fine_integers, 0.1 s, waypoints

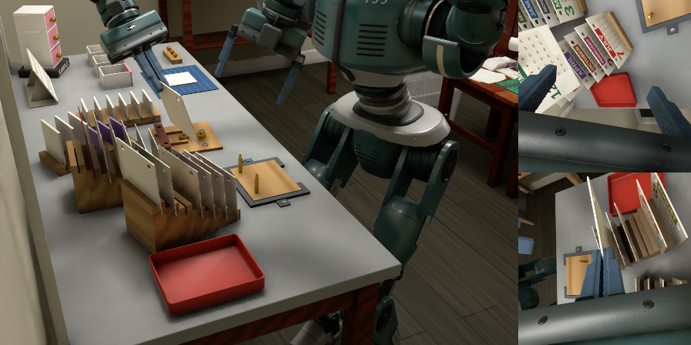R 518 -123 1067, -3 66 -75, 93 -27 -27, 1. L 405 -6 1066, 35 -20 -91, -47 81 -36, 110. Base. Camera 1125 682 1464, -63 -59 -51, -68 73 0
51801,-12280,106652,-20545,-13989,-4954,143,40540,-614,106612,-7795,27128,-4317,11000,0,0,0

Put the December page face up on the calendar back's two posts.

48665,-14369,105588,-20562,-11349,-3546,0,40845,-5514,105391,-10113,25291,-6264,11000,12,2,1
